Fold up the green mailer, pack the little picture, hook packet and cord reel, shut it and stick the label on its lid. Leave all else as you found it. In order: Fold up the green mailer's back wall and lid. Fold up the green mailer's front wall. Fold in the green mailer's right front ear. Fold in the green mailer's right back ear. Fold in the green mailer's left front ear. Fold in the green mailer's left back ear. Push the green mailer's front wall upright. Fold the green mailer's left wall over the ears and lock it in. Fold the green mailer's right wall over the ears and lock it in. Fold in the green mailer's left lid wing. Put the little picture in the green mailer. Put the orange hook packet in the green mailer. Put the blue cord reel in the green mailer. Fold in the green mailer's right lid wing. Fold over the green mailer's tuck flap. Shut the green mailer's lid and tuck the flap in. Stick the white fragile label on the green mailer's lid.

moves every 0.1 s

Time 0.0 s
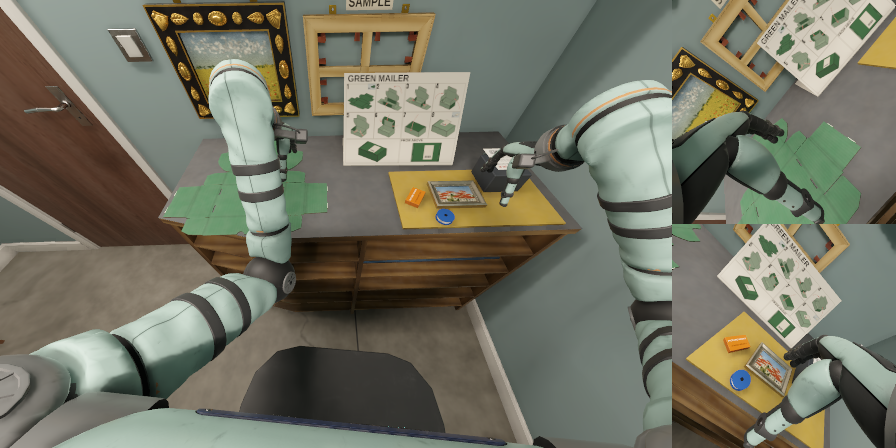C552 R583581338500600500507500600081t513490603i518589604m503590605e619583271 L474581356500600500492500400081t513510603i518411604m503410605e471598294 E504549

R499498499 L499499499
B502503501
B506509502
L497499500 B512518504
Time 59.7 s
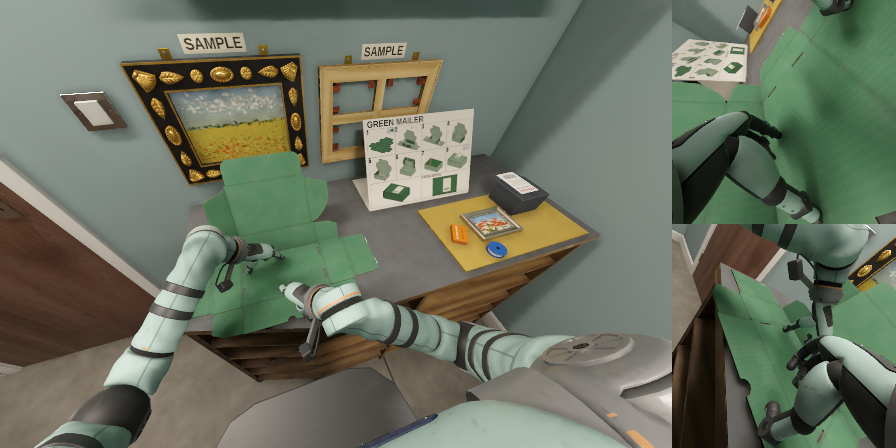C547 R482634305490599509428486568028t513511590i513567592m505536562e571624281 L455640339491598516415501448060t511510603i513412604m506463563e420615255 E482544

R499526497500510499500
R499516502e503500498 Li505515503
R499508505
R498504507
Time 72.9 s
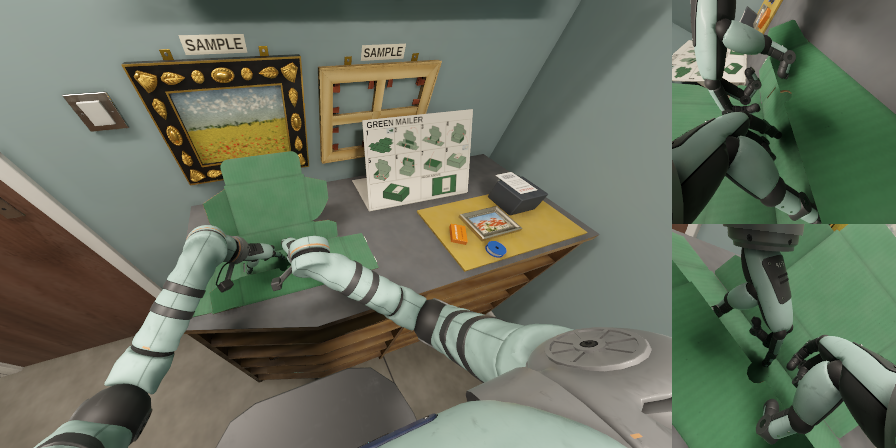C547 R475633338494599511452487587028t515512590i513567592m505536562e556619294 L455640340491598516415501448060t510510603i513412604m506463563e420615256 E482544

R507485475501486501500
R506485470501479501500e523497502 Lt508491502
R505483469500475500500t500499500e523493509 Li504514503
R504479470499474500500e518491513
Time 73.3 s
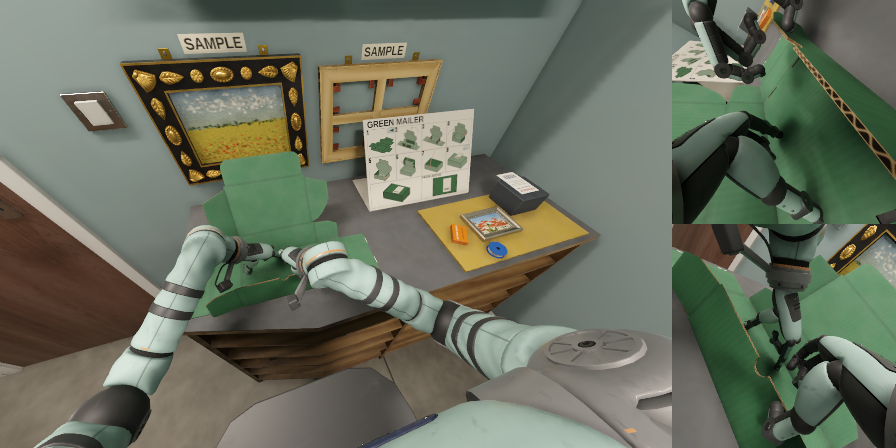C547 R478626324490599510430486570026t510513590i513567592m505536562e564619293 L455640339492598516414501448060t512510603i515412604m506463563e420615255 E482544

R502484480499482500500t502499500e511493510 Li504514503
R500493493499492500500t502499500e504496504 Li504514503
Rt502499500 Li503513503
hold
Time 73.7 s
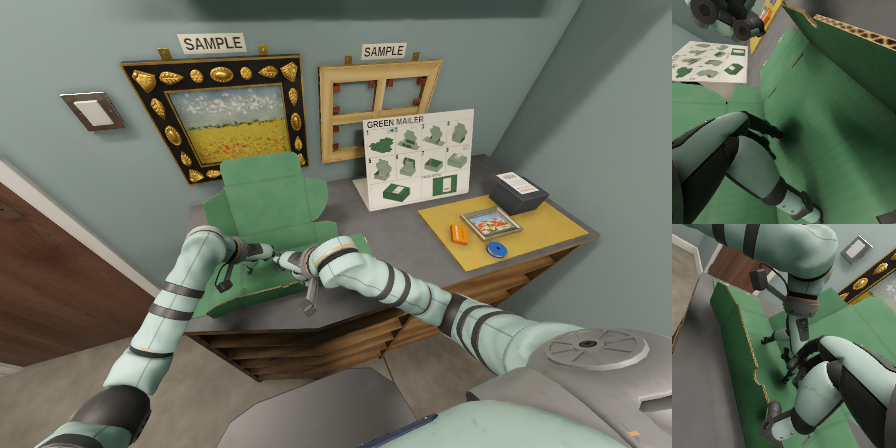C547 R479622319489599508419486558027t512512590i513567592m505536562e567617295 L455640339492598516414501448060t511511603i514413604m506463563e420615255 E482544

Rt501499500 Lt507491502
Li503513503
hold
R500501502
Li502513503
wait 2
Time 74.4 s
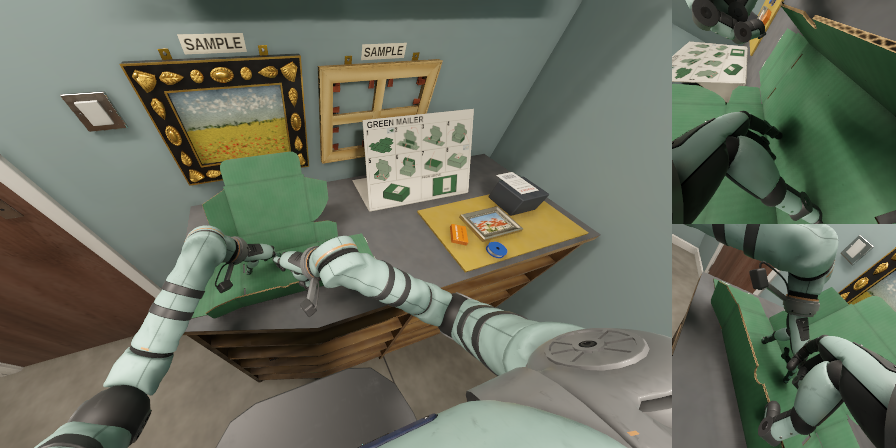C547 R479622319489599508419486557028t513511590i513567592m505536562e567617295 L455640339492598516414501449060t511511603i513413604m506463563e420615255 E482544

hold
hold
hold
Lt507491502
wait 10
Lt507492502
hold
hold
hold
hold
Li503513503
hold
hold
hold
hold
hold
hold
hold
hold
hold
R524492502501487497500t500499500i500501499 L498515500t506492502
R549486502502475495500t501494505i499507505
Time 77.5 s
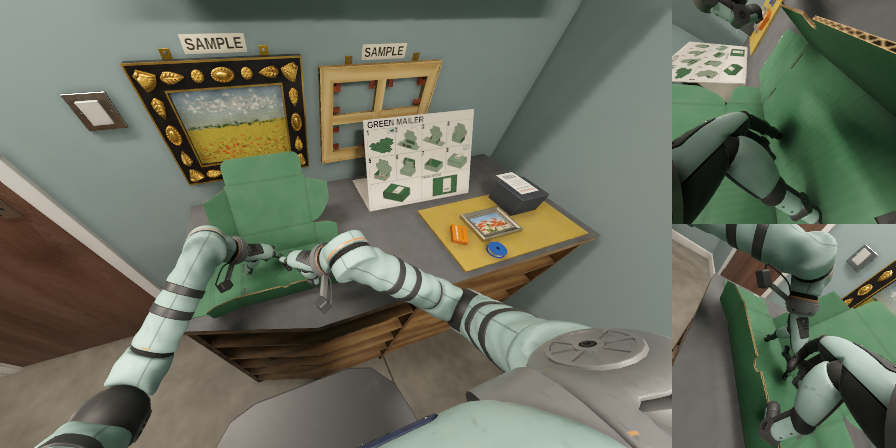C547 R483621319490599508415487551028t513511590i513568592m505536562e572615297 L456640339492598516414501449060t510511603i513413604m506463563e421615255 E482544

R560490502502470494500t500490510i499512512e568468507
R562499501501469493500t500487513i500516513e566468495 L498514500
R561505502501470493500t498484508i501513507e560468487 L498514500
R559509505501471494500t501489504e551470483
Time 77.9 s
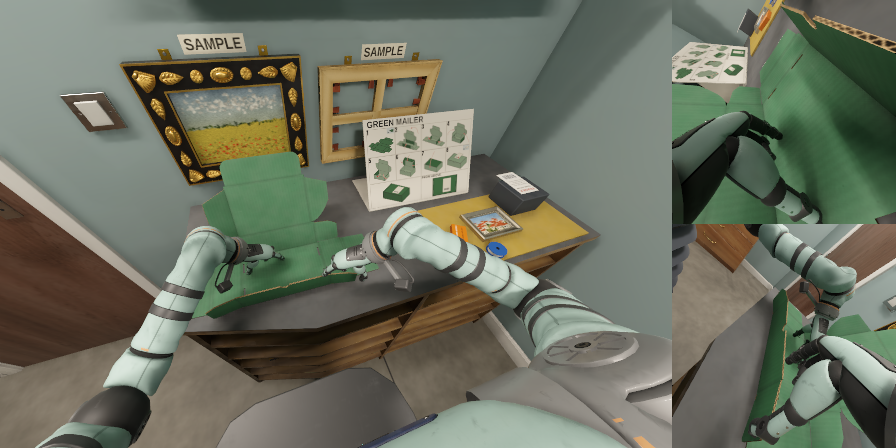C547 R513620319496600508400496503054t512495604i513587605m505536562e599601296 L455640338492598516414502449060t510511603i513413604m506463563e420615254 E482544

R552517513501476495500t500494500i500503499e536479482
R542527520501483496500t500497499e520491484
R523541521500491497500e502509487
R505548518501497499500t500498500i500503499e488523488 Lt507492502
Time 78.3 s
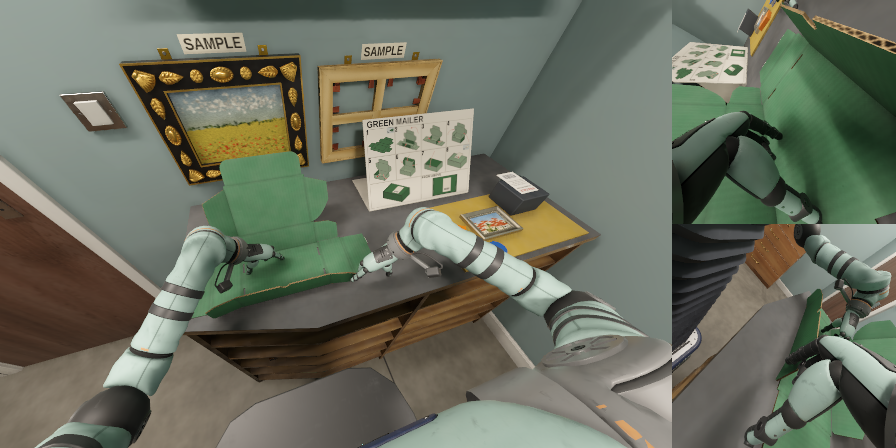C547 R527634326498600508402499482059t513490603i513586605m505536562e609598288 L455640338492598516414502449060t510511603i513413604m506463563e420615254 E482544

R496531518508501500500t500499500 Lt507492501
R492510521514504501500
R485499525 Lt506493501
R477496527501501500500
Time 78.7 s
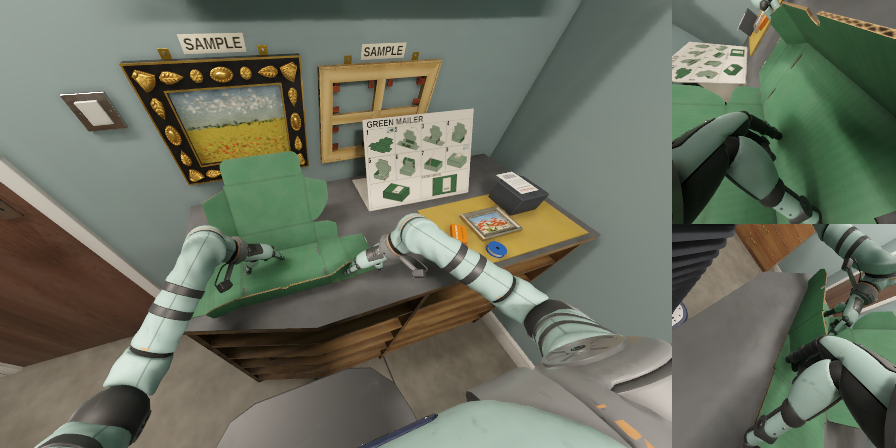C547 R523639336497598521401500484060t513490603i513588604m505536562e603605287 L455640339492598516414501449060t510511602i513413604m506463563e420615255 E482544

R468496525494498499500i500502499 Li503513503
R463497517489495498500i499502499 Lt507494501
R461498506484493496500e461495536 Lt507495501
R463499496482493495500i499504498
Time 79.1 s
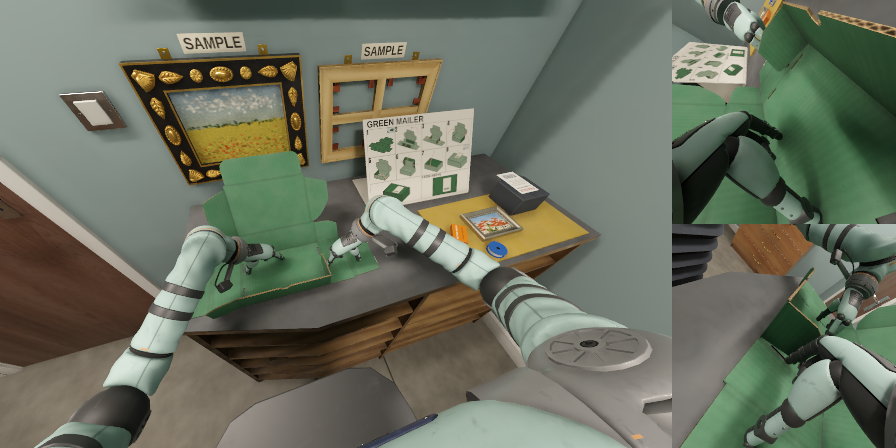C547 R507638340500600501403501476059t513490603i513586605m505536562e588603303 L455640338492598516414502449061t510512602i513413604m506463563e420615254 E482544

R469501488483493496500
R476502482486492497500i500505498 Lt506494501
R485502478491495498500i500506498
R492502478494498498500i500507497
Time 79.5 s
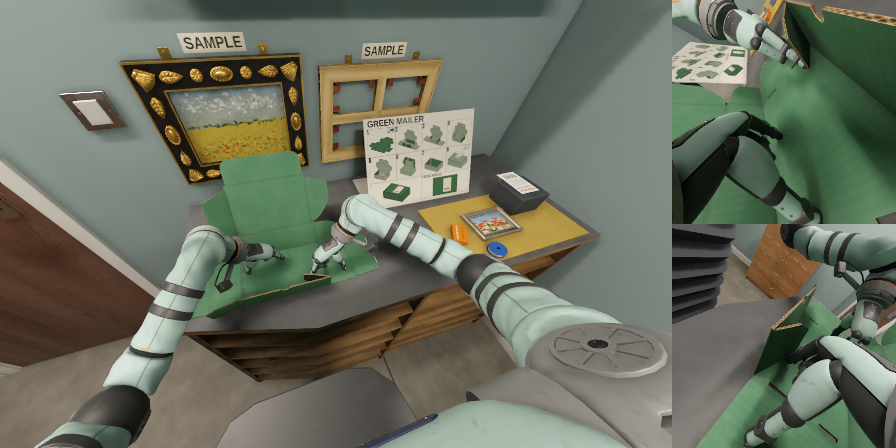C547 R499639331506599484405500468060t513490603i512588604m505536562e578602310 L456640338492598516414502449061t511512602i513413604m506463563e420615254 E482544

R497502487i501506498
hold
R500500500
hold
Ri502501500
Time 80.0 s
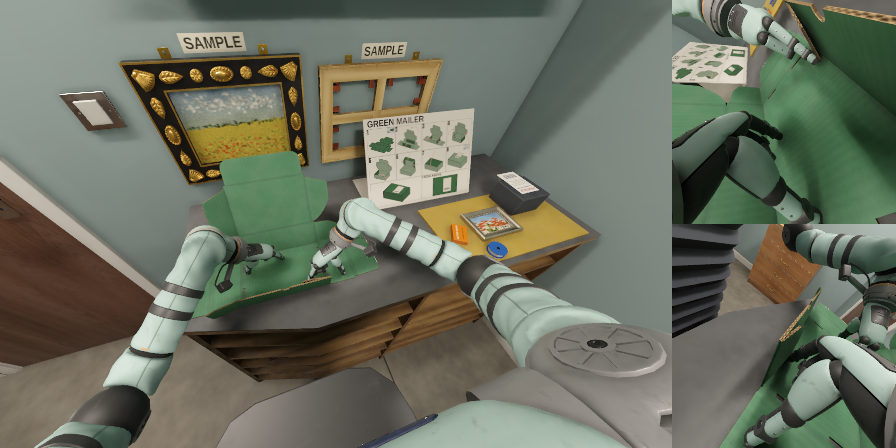C547 R498639328506598482405500468062t513490603i512591603m505536562e578602309 L456640338492598516414502449061t511512602i513413605m506463563e420615254 E482544

hold
Lt506493502
Ri502500500
Ri503500500
R501500503500500500500
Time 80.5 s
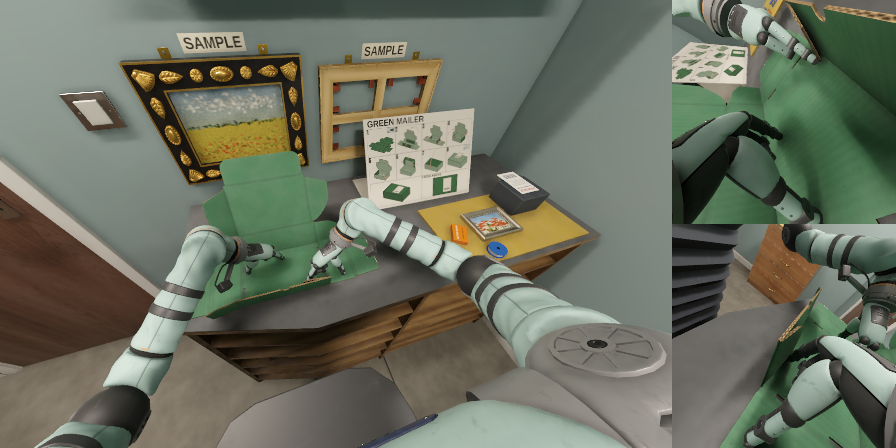C547 R498639328506598482405500468061t513490603i512591603m505536562e578602309 L456640338492598516414502449061t511512602i513414605m506463563e420615254 E482544

R505498518502500500500i503499501
R512495532504500501500i502498501
R527495531508504503500i501498501
R541497526511507503500i499498501e533500484
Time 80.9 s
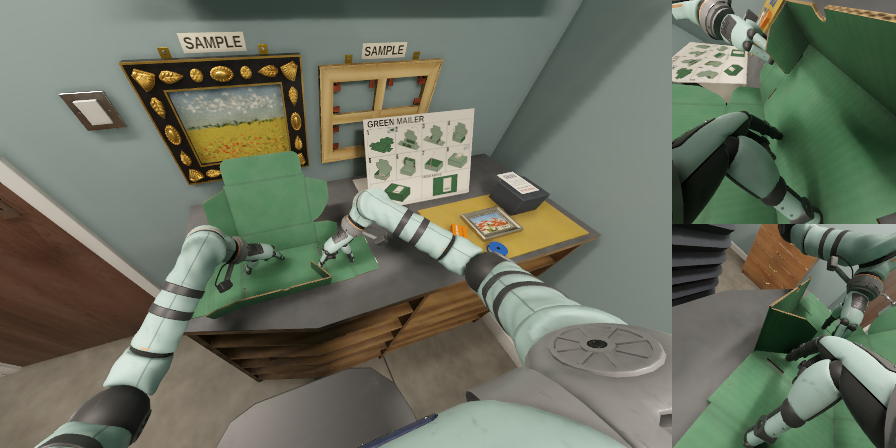C547 R507638340503600491404500472061t513490603i515590604m505536562e582600309 L456640338492598516414502449061t511512602i513414605m506463563e420615254 E482544

R545497525508509502500
R539497528503510500500 Lt506493501
R533498533501510499500i499500500
R525498537501510500500
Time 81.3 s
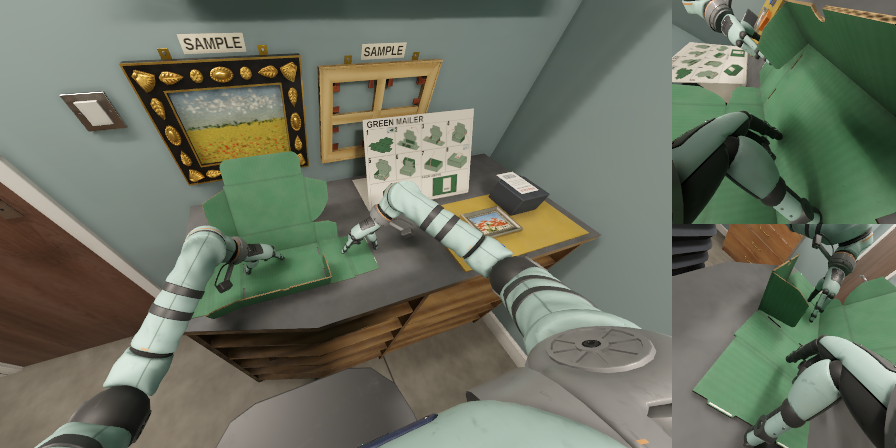C547 R524637353501600496401500486060t513490603i513589604m505536562e592598306 L455640338492598516414502449061t510512602i513413604m506463563e420615254 E482544

R509499542501510500500
R493500545501510499500
R485501546501510499500
R481503543502510500500
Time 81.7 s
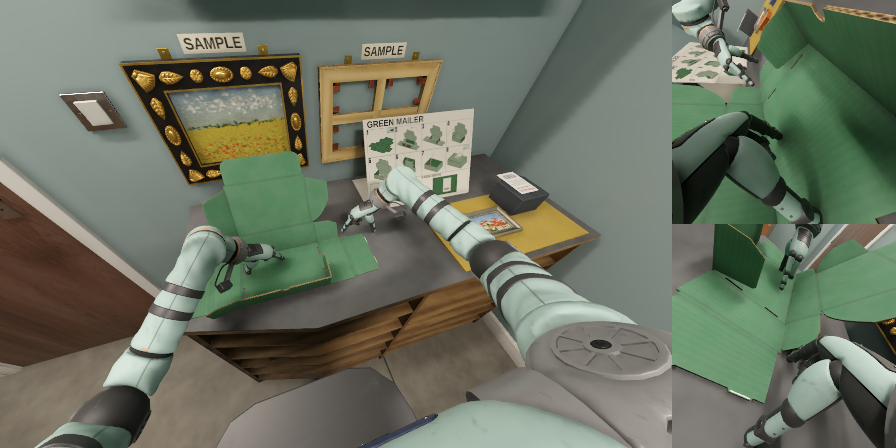C547 R522637372500600496400500502061t513490603i513589604m505536562e583595313 L455640338492598516414502449061t511512602i513413604m506463563e420615254 E482544

R470506526502510500500
R464507505500508499500
R484502488493497500500 Lt506492502
R508495477487486501500
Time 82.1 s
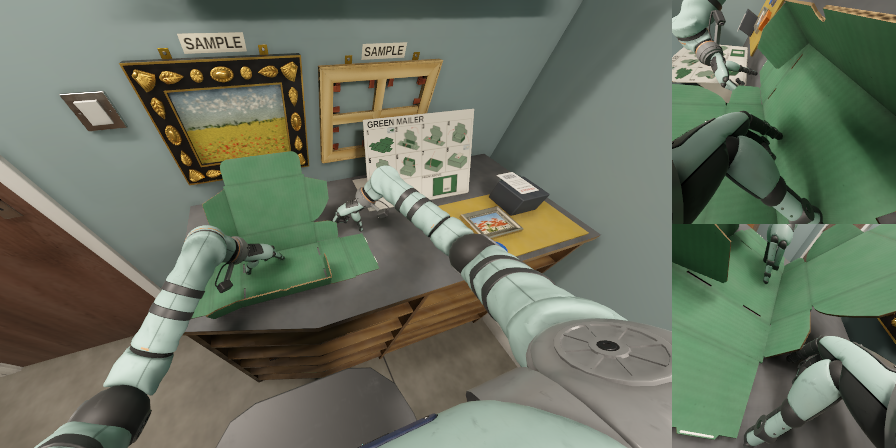C547 R514639372500599490400500503061t513490603i513589604m505536562e574594317 L456640338492598516414502449061t511512602i513413604m506463563e420615255 E482544

R510490467493484500500 Li502513503
R499487458504487500500
R485489458515491501500e525518477
R474492465522494503500e514523475 Lt506491502
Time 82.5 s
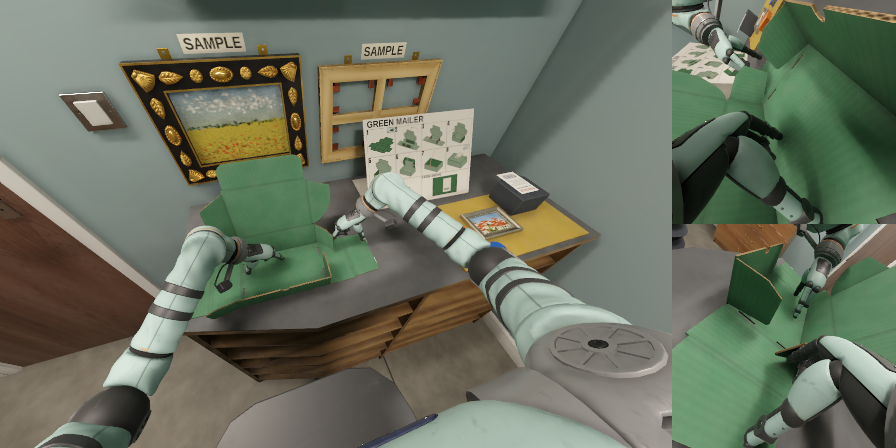C547 R511634356501600503401501487060t513490603i512589604m505536562e582597311 L455640338492598516414502449061t511512602i513414605m506463563e420615254 E482544

R467497476525496504500
R464502486526498504500
R465506496524500504500
R469509505521500504500
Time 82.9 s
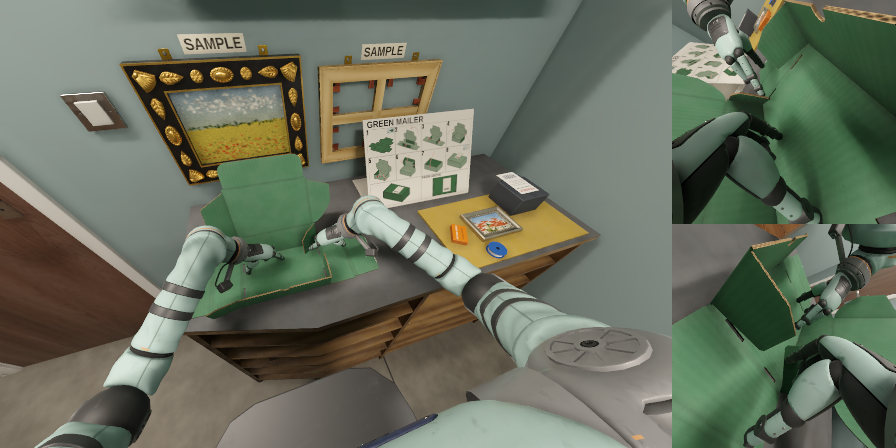C547 R497635352495592539401500485060t513490603i513588604m505536562e580608302 L455640338492598516414501449061t510512602i513413605m506463563e420615255 E482544

R475511510516500503500
R481511513510500501500
R490508510505500500500i500502499
hold
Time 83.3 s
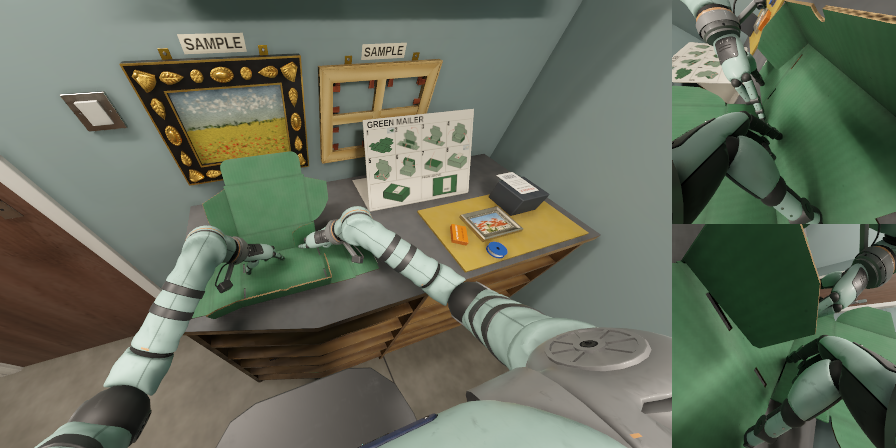C547 R490639356493586551401501485060t513490603i513588604m505536562e574612300 L456640338492598516414501449061t510512602i513413605m506463563e420615255 E482544

hold
R499501501500500500500
hold
hold
R500500502i500504499
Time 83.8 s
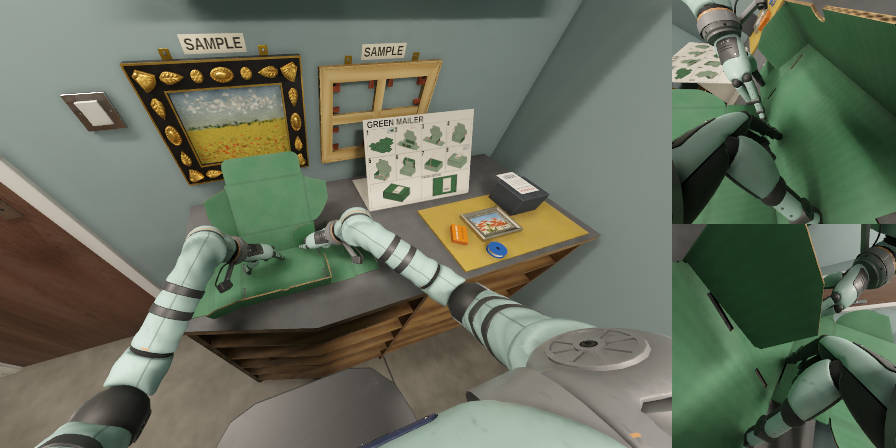C547 R490639356493586551401500485060t513490603i513587604m505536562e574613299 L456640338492598516414501449061t510512602i513413605m506463563e420615255 E482544

hold
Ri500504498 Lt507491502
R501499500499500500500
R512492493496500499500i500502499
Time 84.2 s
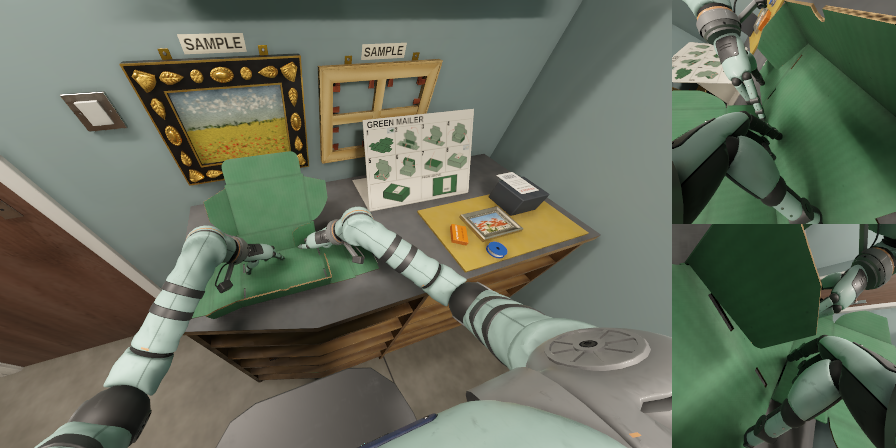C547 R491638355492586550401500485061t513490603i513591603m505536562e575612299 L456640338492598516414501449061t510512602i513413605m506463563e420615255 E482544

R526486487492500499500i500501500
R539487494486500498500e530486503
R545490504482500497500i500498501e528480508
R529494506488500498500i500497501e518484507
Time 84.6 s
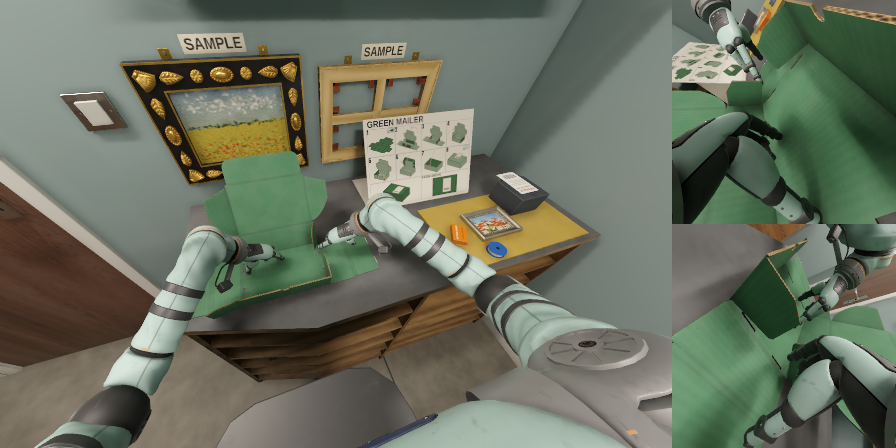C547 R507633353495594533401500485061t513490603i513591603m505536562e586607301 L455640338492598516414501449061t510512602i513413605m506463563e420615255 E482544

R510497504e506493504 Li503513503
hold
hold
Lt507491503
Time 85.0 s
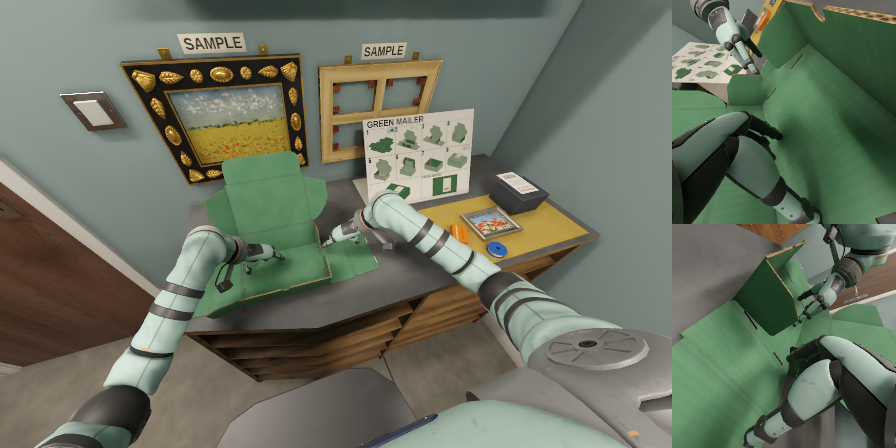C547 R508633353495595531401500485060t513490603i513589604m505536562e588605301 L456640338492598516414501449061t510512602i513413605m506463563e420615255 E482544

hold
Ri501500500m500500505
Ri502500500m499505522
R499500501i504500500m498526538 Lt507491502
Rm498546536
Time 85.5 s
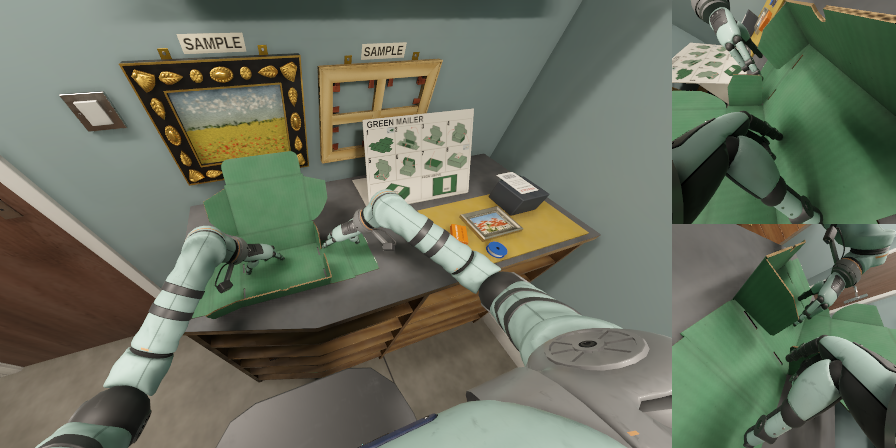C547 R508633353495595531401500485062t513490603i515589604m504540583e588605301 L456640338492598516414502449061t510512602i513414605m506463563e420615254 E482544

Rm498544522
R499500501499500500500m501531506 Lt507493501
Rm501516500
Lt507494501
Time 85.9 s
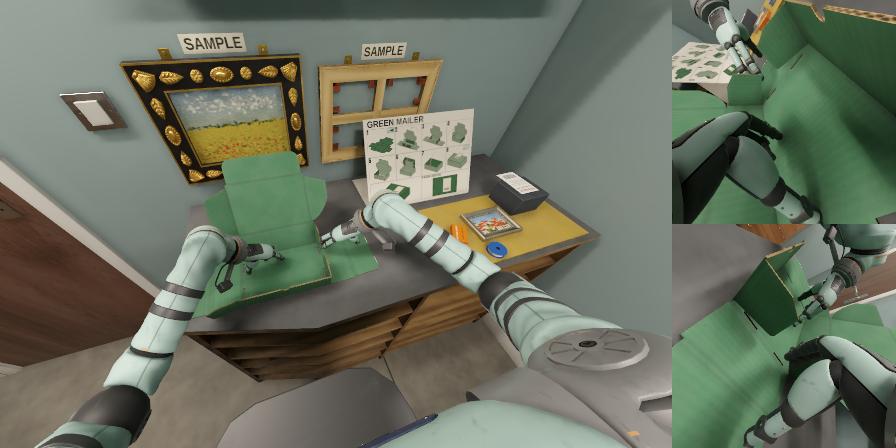C547 R508633353495595531401500485081t513489603i517589604m503586605e588605301 L455640338492598516414501449060t511511602i513414605m506463563e420615255 E482544

hold
Lt506495501
hold
hold
Lt506495501
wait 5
Lt506494501i503512503
hold
hold
hold
hold
Lt506494501
hold
Lt506493502
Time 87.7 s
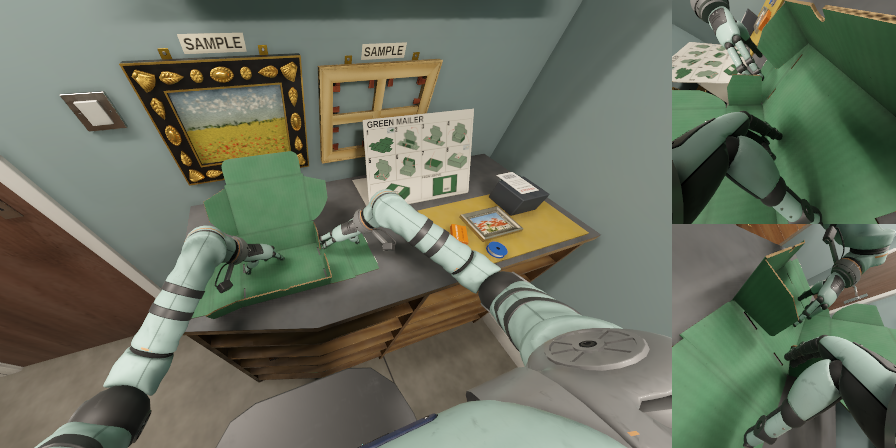C547 R508633353495595531401500485081t513489603i517589604m503589605e588605301 L455640338492598516414501449061t510512601i513413605m506463563e420615255 E482544

hold
Li504512502
Lt507492502i504511502
hold
Lt506491502
Li503513503
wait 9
Lt507491503
hold
hold
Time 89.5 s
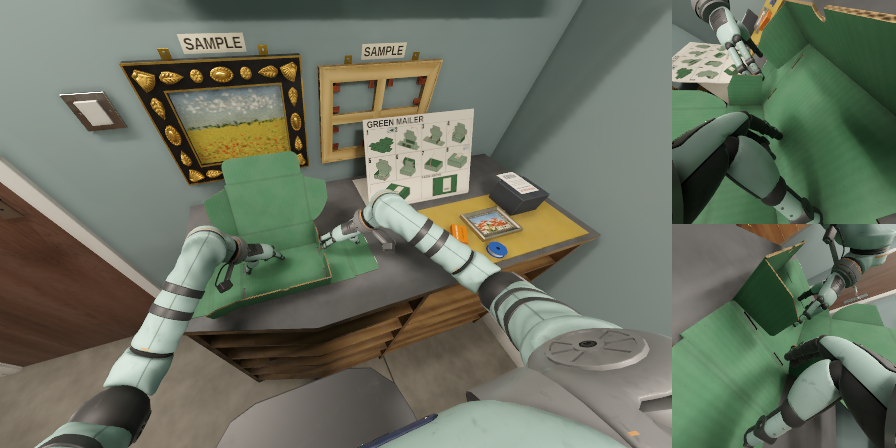C547 R508633353495595531401500485081t513489603i517589604m504590605e588605301 L456640338492598516414502449061t511512602i513414604m506463563e420615254 E482544

hold
Lt507490502
hold
hold
Lt506492502
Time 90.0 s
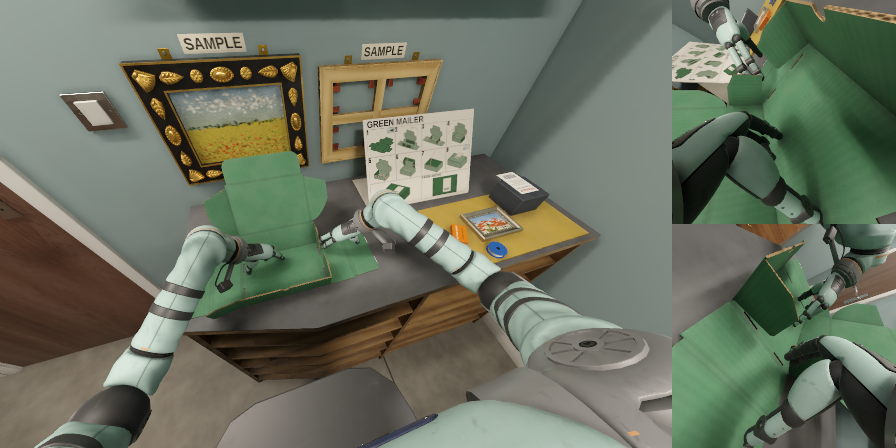C547 R508633353495595531401500485081t513489603i517589604m504590605e588605301 L455640338492598516414501449060t511511602i513413604m506463563e420615255 E482544

R501493502 L498510500t506492501
R503478502 L498499500t506493501
R504461501498503500500 L493486495498500499500t506494501i502513503
R503446496495510501500 L479474482498502497500t502499501
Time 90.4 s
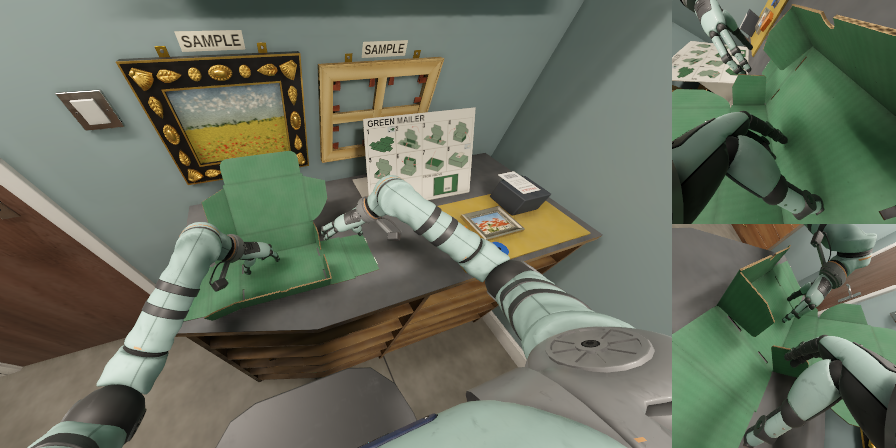C547 R510621352496596528401500489081t513489603i517589604m504590605e590600303 L453636335493599514414501449049t516505603i516425607m506463563e418614253 E482544

R494443488492515501500e503472520 L468468469497504496500t498503501i499494499
R475459481490517501500e486482522 L465468463496504495500t497504500i498487497
R458480477490517502500e471493521 L464472463496504495500t497504499i498487497
R447499477490517502500e460504516 L463478462496505495500
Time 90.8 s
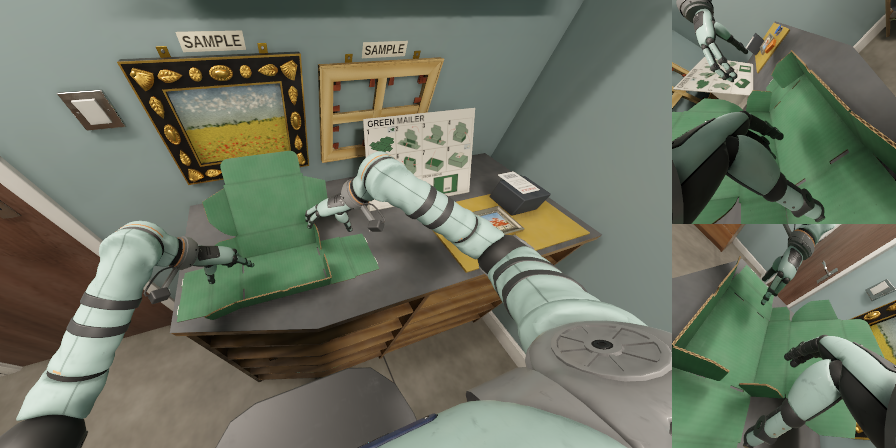C547 R501607345500599517401498511081t513489603i517589604m504590605e586591313 L441625323500599511412505453058t514509604i514414605m506463563e404611245 E482544

R445514479490517502500e455513508 L463482460495505495500i499497499
R452529482490517502500e458521498 L464484459495504495500
R463543487491515502500 L471488456496504497500
R478554494495510502500 L486498452499503502500e487497459
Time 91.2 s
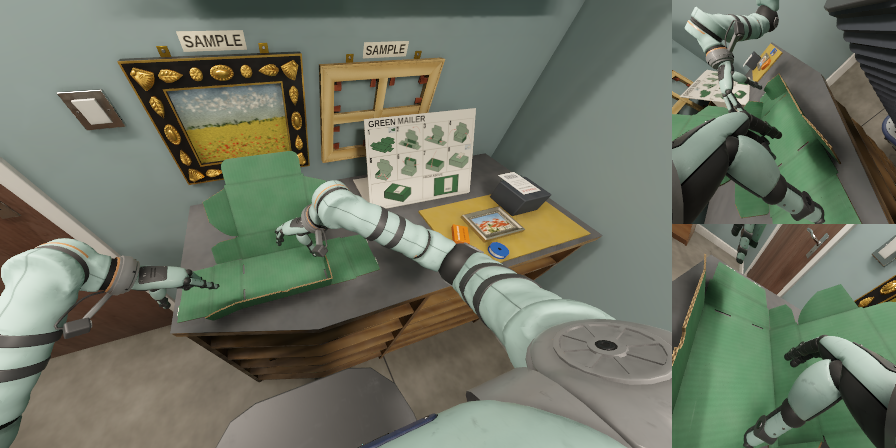C547 R479622337500600501407500537081t513489603i517589604m504590605e569599313 L426619302506600505409508459061t513511603i513411604m506463563e392606230 E482544

R490555499498505501500 L498511454501503506500e500508458
R498542501 L503527466502502507500e512515464
R501530502 L502539482501502506500e521520475
R501526501 L499543500e525520491
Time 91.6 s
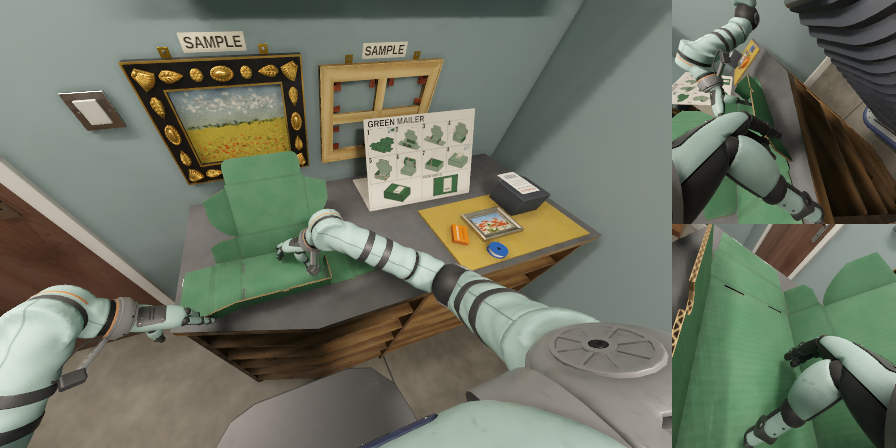C547 R476639338500600500408500539081t513489603i517589604m504590605e566607306 L426632291498600508408501462061t513511603i513411604m506463563e396612215 E482544

R501522500 L496536514503500503500e524518502
R502516500m500501501 L493517521509497505500e521515505
L494501527511497506500e516511511
Rm501501503 L499493534506498504500e506504525
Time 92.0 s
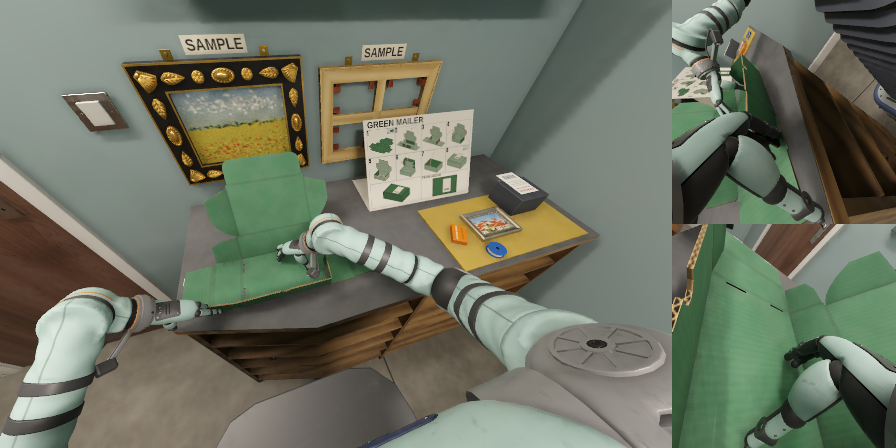C547 R476640340498600502408498540081t511488603i517589604m502589603e566609307 L423638302492598519409500459060t513511603i514412604m506463563e404619218 E482544

Rt502501501m501502503 L507491538499500500500e498496538
Rm502502503 L516492538493503497500e496490547
Rt502502501 L524495533488506495500i498498499e498487549
L531498524484507494500e501486547
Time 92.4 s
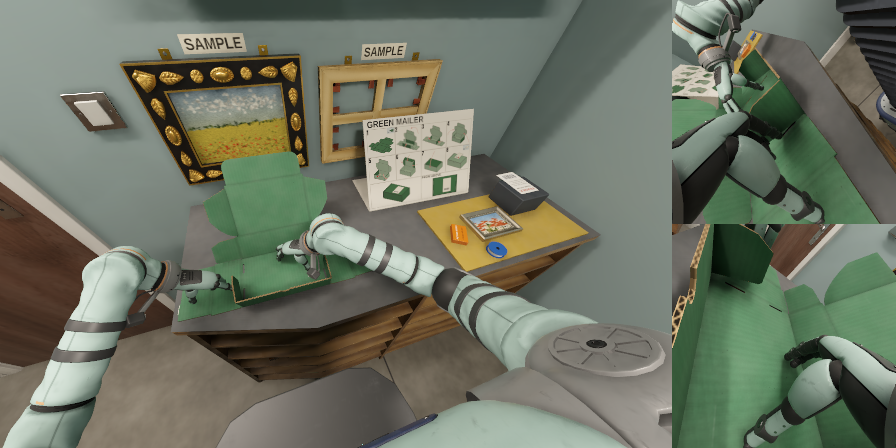C547 R476640339497600502408497540081t512489603i517589604m503588605e566609306 L431636315498600506406500465060t513511603i513412604m506463563e403615237 E482544

Rm501503502 L533500514483507494500e504487539
Rt502502501 L531503504484507495500i499497499
L527505496487507496500i500497499
Rm501504502 L522506489492504497500
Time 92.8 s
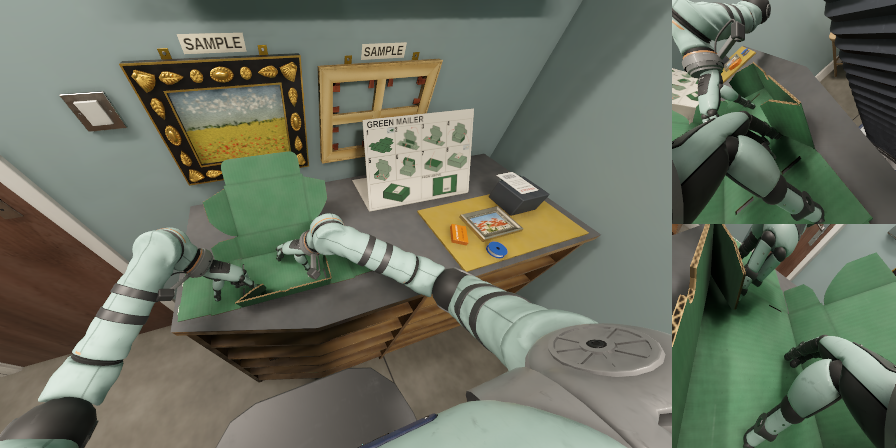C547 R476640339497600502408496540081t513489603i517589604m504589605e566609305 L444638315504599484403500475061t513511603i512411604m506463563e405610250 E482544

L515505488496501498500
Rt502502501 L507502493
Li502499500
hold
Rm501505502 Li505498500
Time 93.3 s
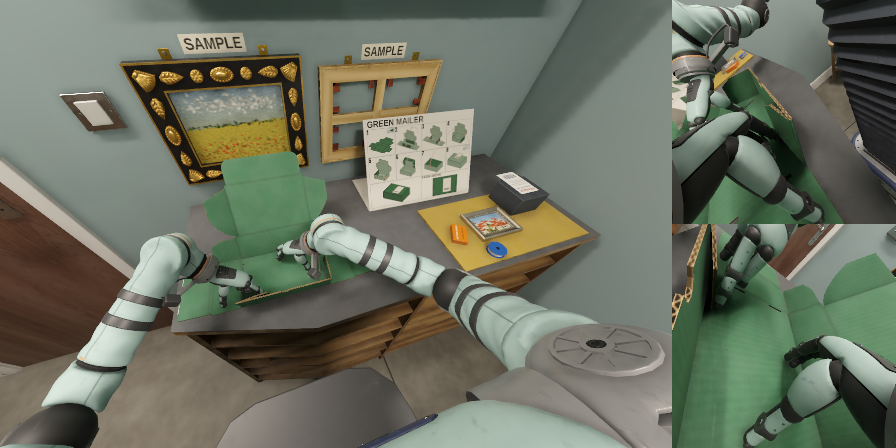C547 R476640339497600503408496540081t513489603i517589604m504589605e566609305 L448639312505598482403500475061t513511603i509411603m506463563e406612249 E482544

Li506498500
Rt501503501m500505501
Li506498500
Rm500506500 Li507498500
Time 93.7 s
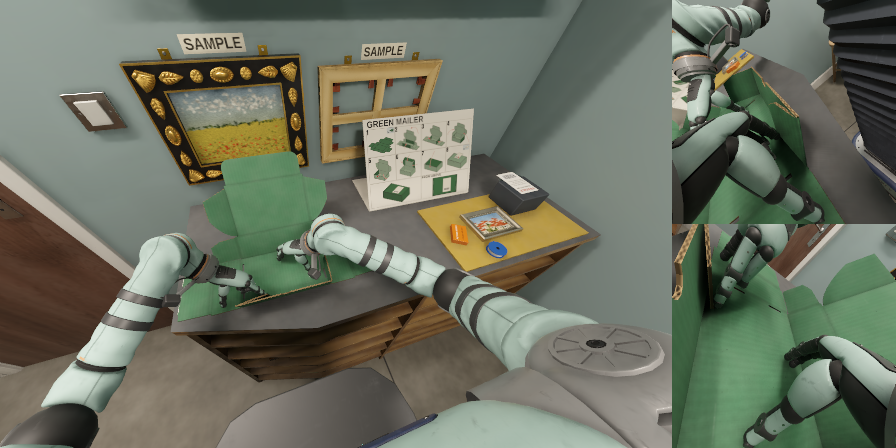C547 R476640339496600503408496540081t513489603i517589604m504589606e566609305 L447639312505598482403501474061t513511603i511411603m506463563e406612249 E482544

hold
Rm500506500 L495500504i507499500
L482495514502501501500
L467492517505500502500
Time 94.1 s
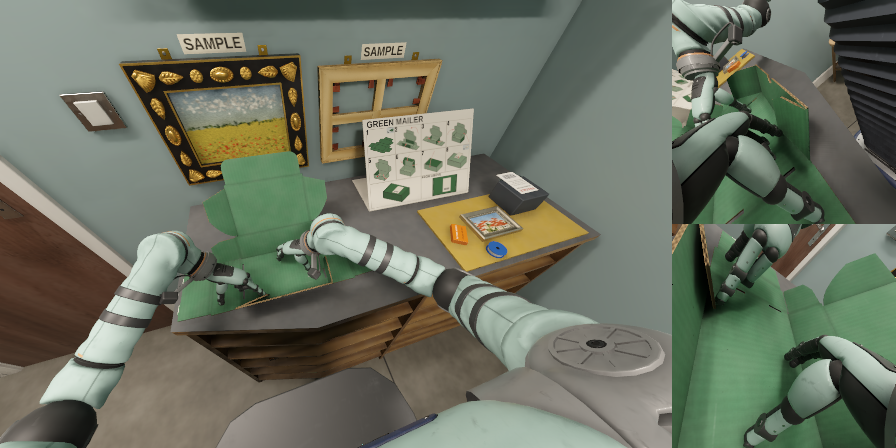C547 R476640339497600503408496540081t513490603i517589604m504589606e566609306 L444638315505598483403500474061t513511603i517410604m506463563e405610250 E482544

Rm500506500 L456493507509496503500i503500500e487498487
Rm500506499 L449495498510492504500i497501500e486503475
L448499500506491502500i495501500e486499481
Rt502502500 L450502507502490501500e489494493
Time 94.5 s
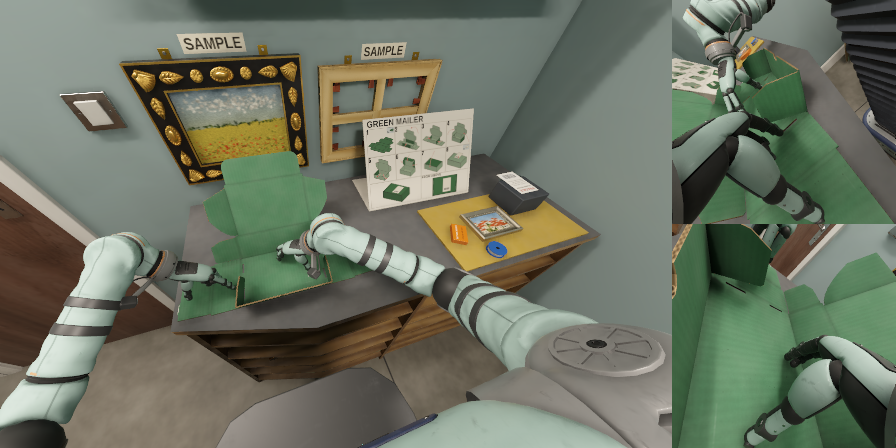C547 R476640339497600502408497540081t512490603i517589604m503590605e566609306 L426635316502600495406500467061t513511603i517410604m506463563e399609244 E482544

L454502514501490501500e492492502
L461502523500490501500e497490513
L473502536500490501500
L483501546501490501500
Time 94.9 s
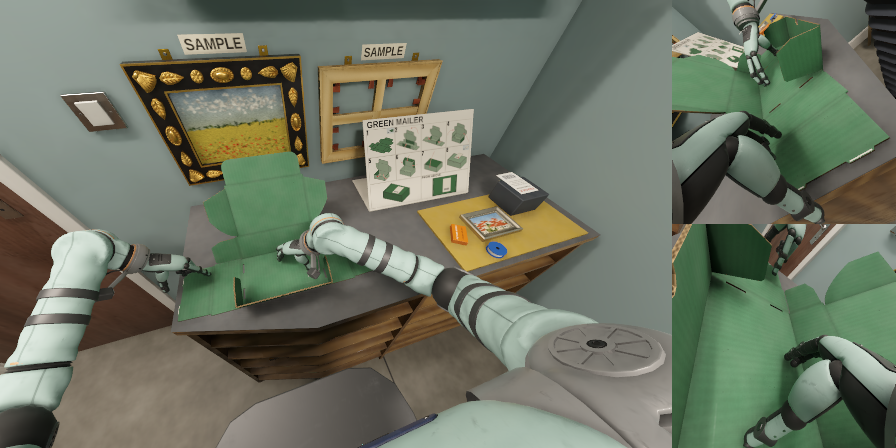C547 R476640339498600502408497540081t512489603i517589604m503590604e566609306 L408637323502600496412500453061t513511603i513411604m506463563e398605249 E482544

Rm501506501 L487502549501490501500
L496504546501490502500
Rt502503500 L517507536501490502500
Rt502504501m500506501 L526506518498494499500
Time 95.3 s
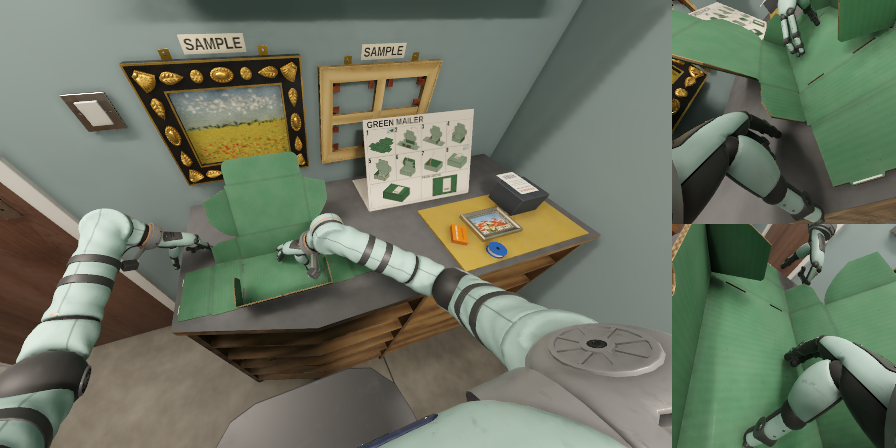C547 R476640339498600502408497539081t513489603i517589604m504590605e566609306 L407639344502600498421500439061t513511603i513411604m506463563e403599263 E482544

Rt502505501 L513500491492506494500
Rt502506501 L503493472490515493500
Rt502507502 L512488465497515498500
L527487467507512504500
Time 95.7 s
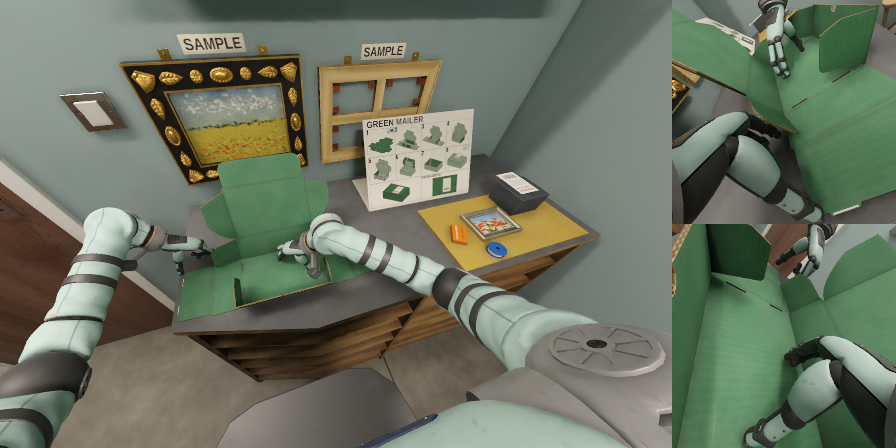C547 R476640339498600502408497539081t513489602i517589604m504590605e566609306 L413636334506599489413500451061t513511603i513411604m506463563e402600260 E482544

Rt502506501 L537489476516509508500e506532464
L540493489521506510500e518533470
Rm500506501 L540499502524503510500e527531477
Rt502504501m500505501 L535504511523501510500e533527483
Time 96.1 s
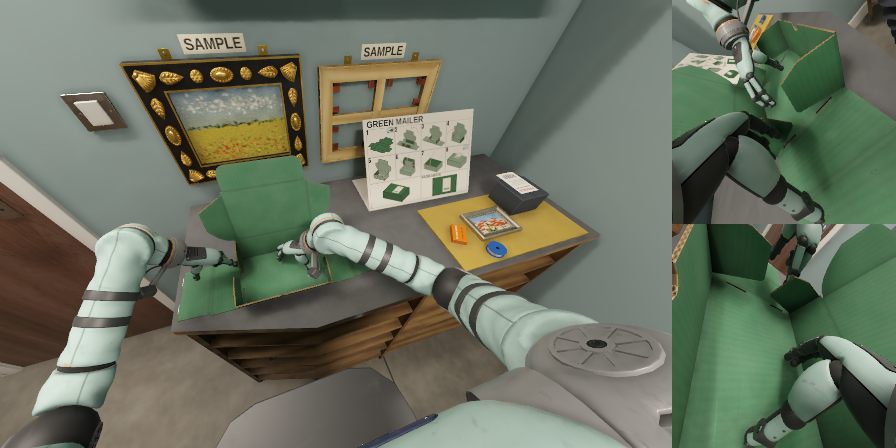C547 R476640339498600502408497539081t513490603i517589604m503591605e566609306 L429633329491598519409499459060t513511603i513412604m506463563e408614247 E482544

L527508517521500509500
L519511521518500507500
Rm500504501 L512513522513500505500i500498499
L506512519508500504500i500499499
